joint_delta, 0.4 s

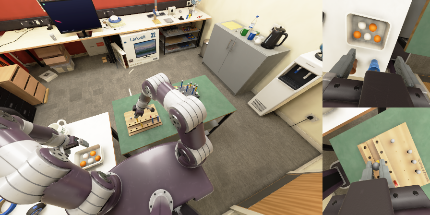R joints -13 31 52 71 60 25 -116, 473 -9 951, 12 41 -91, 96 -27 1, 17. L joints 33 33 21 107 0 19 -33, 361 384 991, 0 0 -100, 0 -100 0, 94. Torso joints 837. Base. Camera 8 -26 1700, 51 -21 -83, -38 -92 0

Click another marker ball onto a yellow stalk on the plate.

R633521475485431540493483 L500499501500500500500500 B500500500
